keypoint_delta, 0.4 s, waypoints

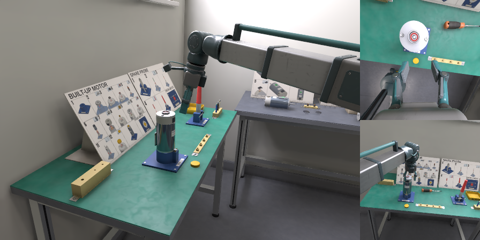R 23 277 878, -21 97 8, 16 -4 99, 54. Base. Camera 500, 1 35 94, 100 -2 0

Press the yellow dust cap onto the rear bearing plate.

R544526467446485539497489521 B500500500
